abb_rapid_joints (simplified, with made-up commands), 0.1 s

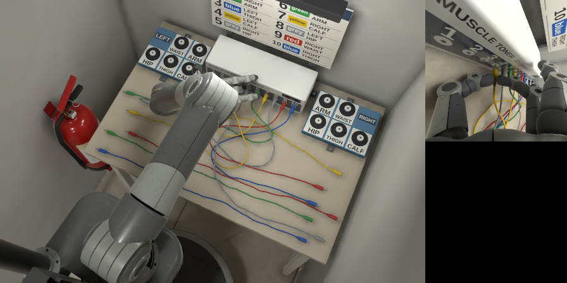R joints 3 79 33 98 76 -95 29, 706 81 50, 72 -49 -49, 8 -65 76, 4, tips 0 -16 160, 30 94 176, 0 11 160, -30 94 176. Torso joints 946. Base. Camera 61 -271 1470, 29 21 -93, 52 -85 -3
MoveAbsJ [2.9,79.1,33.5,97.7,76.2,-95.2,28.7], v10, fine, tool0;
g_MoveTo 3.6;
Set_thumb [0.0,-16.3,159.6];
Set_index [30.3,94.5,176.3];
Set_middle [0.0,10.6,160.3];
Set_ring [-30.3,93.7,176.3];
Set_torso [946.1];
Set_base [0.0,0.0,0.0];

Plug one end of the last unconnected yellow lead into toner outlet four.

MoveAbsJ [2.9,79.2,33.5,97.1,76.1,-94.9,28.4], v30, fine, tool0;
g_MoveTo 0.0;
Set_thumb [0.0,0.3,149.1];
Set_index [30.3,94.4,176.4];
Set_middle [0.0,-12.4,144.3];
Set_ring [-30.3,94.2,176.0];
